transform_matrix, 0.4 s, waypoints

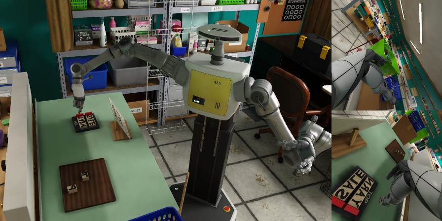R 232 -770 147, 11 -23 -97, 65 75 -10, 39, tips 12 13 134, 16 89 135, 7 47 80, -10 43 71. L 484 437 468, 74 -67 12, -67 -70 24, 104, tips 9 10 133, 25 -112 135, 6 -113 135, -11 -113 131. Base. Camera 1507 389 1199, -77 -35 -53, -44 90 6
right matrix: -0.751 0.651 0.107 0.232 0.619 0.752 -0.226 -0.770 -0.228 -0.104 -0.968 0.147; gripper: 0.039; thumb: 0.012 0.013 0.134; index: 0.016 0.089 0.135; middle: 0.007 0.047 0.080; ring: -0.010 0.043 0.071
left matrix: 0.079 -0.671 0.737 0.484 0.259 -0.700 -0.666 0.437 0.963 0.243 0.118 0.468; gripper: 0.104; thumb: 0.009 0.010 0.133; index: 0.025 -0.112 0.135; middle: 0.006 -0.113 0.135; ring: -0.011 -0.113 0.131
base: 0.000 0.000 0.000

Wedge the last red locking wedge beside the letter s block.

right matrix: -0.748 0.654 0.113 0.237 0.621 0.750 -0.228 -0.761 -0.234 -0.101 -0.967 0.146; thumb: 0.012 0.013 0.133
left matrix: 0.078 -0.672 0.737 0.484 0.259 -0.700 -0.666 0.437 0.963 0.243 0.119 0.468
